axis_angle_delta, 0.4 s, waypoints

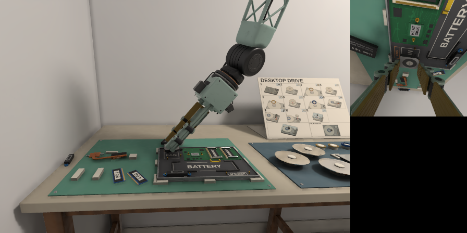R 748 -497 64, 64 1 -77, 0 100 1, 48. Base. Camera 781 56 288, -7 -97 -25, -100 6 1

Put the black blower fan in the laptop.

position: 0.0 0.0 -0.7; rotation: -0.65 0.62 -0.44 0.3; gripper: 4.2
base: 0.0 0.0 0.0
